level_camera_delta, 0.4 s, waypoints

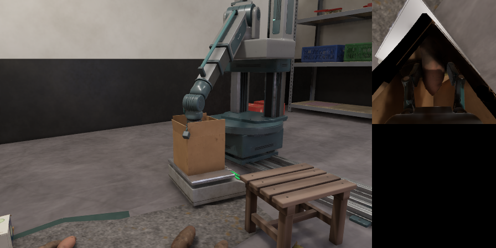R 35 374 1083, 2 100 6, -94 0 34, 59. Base. Camera 550, 0 21 98, 100 2 0

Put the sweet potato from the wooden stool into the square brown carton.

R500363499 B500500500
